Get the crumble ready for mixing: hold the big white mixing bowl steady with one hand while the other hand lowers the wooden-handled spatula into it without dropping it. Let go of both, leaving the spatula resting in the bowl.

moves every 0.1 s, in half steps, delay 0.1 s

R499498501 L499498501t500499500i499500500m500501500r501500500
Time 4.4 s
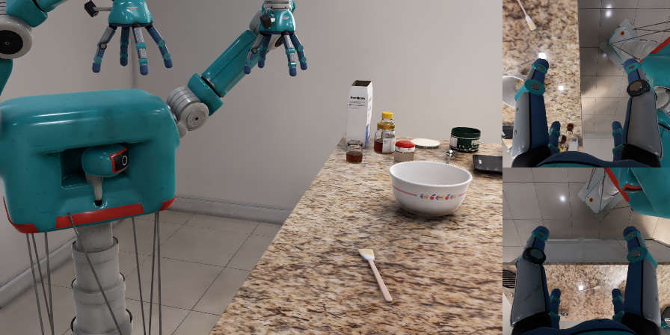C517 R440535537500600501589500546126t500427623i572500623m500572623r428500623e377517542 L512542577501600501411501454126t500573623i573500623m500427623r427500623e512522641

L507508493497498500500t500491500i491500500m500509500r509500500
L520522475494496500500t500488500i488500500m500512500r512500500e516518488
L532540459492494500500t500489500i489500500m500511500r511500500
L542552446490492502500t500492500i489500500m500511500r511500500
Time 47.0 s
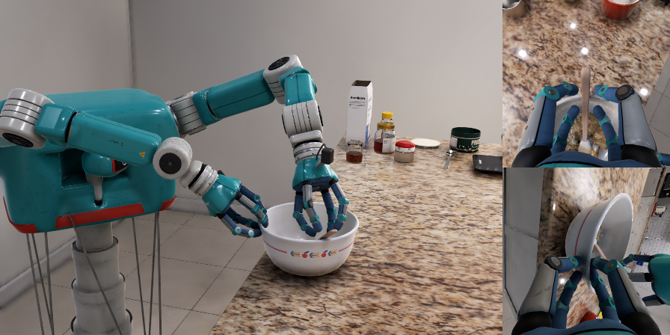C517 R504609512578563500544445429012t500483622i510500623m500509624r482500623e392558518 L531602492515580442445458428035t500524623i524500624m500476624r476500623e520549596

Rt500496500i504500500m500503499r500500499 L488456525r492500500
Rt500490501i514500501m500515500r492500500 L484452526503500500500
Rt500488501i519500500m500520500r489500500 L475460521508498500500i504500500
R494490500i517500500m500520499r489500500 L471472514514496499500t500501500
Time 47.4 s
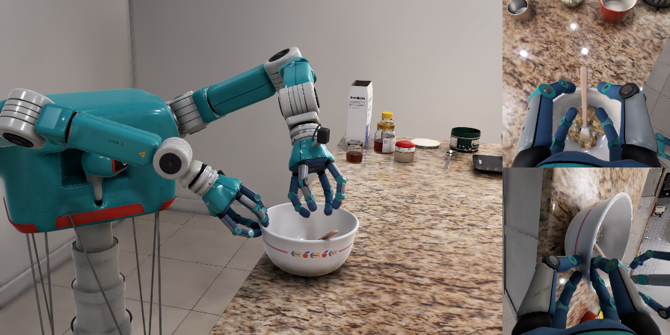C517 R504609512578562500544445429025t500477623i516500623m500516623r479500623e391557518 L528593496515581443445459427048t500531623i530500623m500470623r469500623e520544600

R489474500m500511500 L471484508518496501500
R480456504t500498500i505500500 L472490507521496501500
R469434504 L469490504523496499500
R454424506499498501500 L465492506523496499500
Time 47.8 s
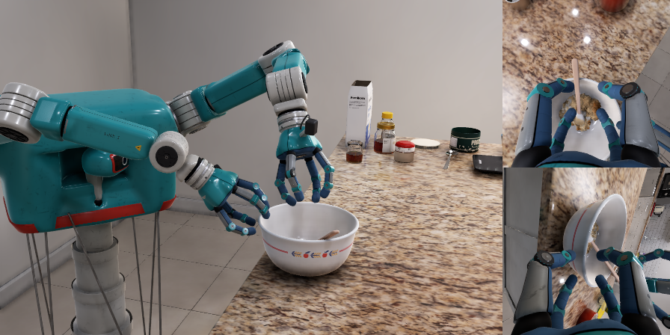C517 R501603512578562500544445429046t500471623i530500623m500530623r470500623e387550517 L522590498517588456448470420049t500532623i532500623m500469623r468500623e515541594

R435426511496494504500 L463494504523494499500
R422434520496490507500t500493500i507500500m500507500r493500500e430432487 L463494504521494501500
R415440525495486509500t500485500i515500500m500515500r485500500e426438489 L465492503521496501500
R412444525495486509500t500479500i521500500m500521500r479500500e423446489 L465492503523496499500
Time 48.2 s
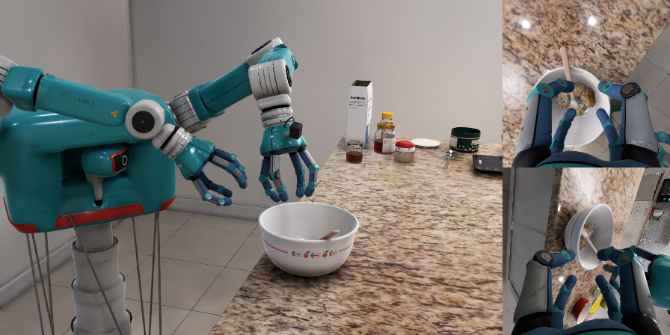C517 R486588514576565503550444433052t500467623i533500623m500533623r467500623e372535514 L515590499519594472451484414049t500532623i532500623m500469623r468500623e508540586

R412444525495486509500 L465494503523496499500
R412444525493486510500 L466496504523494499500
R413446524493486510500 L472498504523494499500
R413446524495486509500 L478498504521496501500
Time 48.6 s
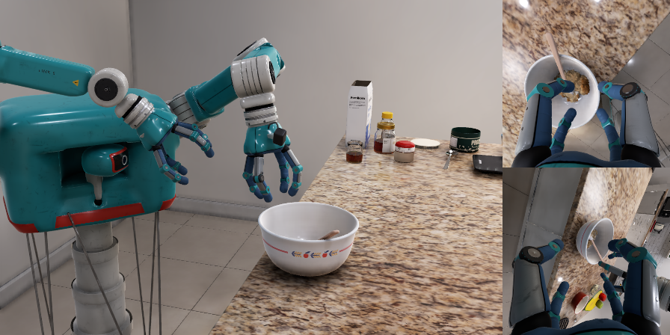C517 R467576519571570507560445442088t500449623i551500623m500551623r449500623e355527512 L508589500520597489454499411049t500532623i532500623m500469623r468500623e499540578

R412446525495486509500e424476503 L482500502521496501500
R413446526493488510500 L482504502518496501500
R416444526493488510500 L479510505514496499500
R419448523495488509500 L480516506508498500500
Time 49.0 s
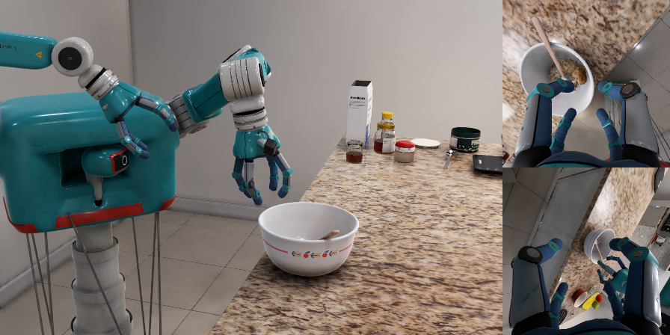C517 R448565524566575510569446451090t500448623i551500623m500552623r449500623e339522514 L504590501520598504457512411049t500532623i532500623m500469623r468500623e493544571

R427454520496488507500 L487524505
R440462518496490507500 L494528503
R454470515497492506500 L502524504
R468478511497494503500e476494508 L502516504
